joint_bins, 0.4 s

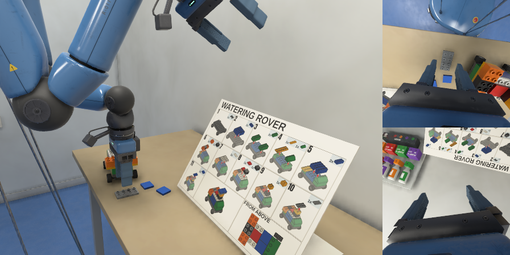R joints 4 12 141 0 -98 -32, 551 -249 456, 81 -6 -58, -25 86 -44, 94. L joints -46 0 92 0 -92 58, 330 -40 59, 0 1 -100, -20 98 1, 47. Torso joints 786. Base. Camera 293 -762 449, 29 90 -32, 95 -30 3

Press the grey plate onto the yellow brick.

128 128 128 128 128 128 255 131 129 118 129 138 124 126 128 128 128 128
